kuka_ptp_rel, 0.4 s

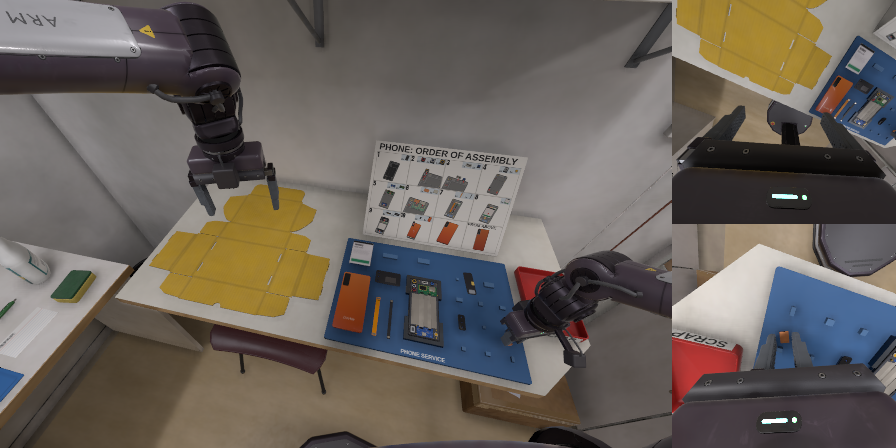R joints 81 90 -117 105 -54 -9 100, 317 -464 30, 1 0 -100, -3 100 0, 22. L joints 133 15 -131 88 -64 42 157, 536 111 339, 0 0 -100, 0 -100 0, 110. Torso joints 852. Base. Camera 134 -13 702, 67 -9 -74, -13 -99 0

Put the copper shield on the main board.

R: PTP_REL {A1 -0.89, A2 -1.50, A3 -0.50, A4 -1.55, A5 1.00, A6 0.62, A7 0.11}
L: PTP_REL {A1 0.04, A2 0.06, A3 0.03, A4 0.10, A5 0.00, A6 -0.04, A7 0.04}
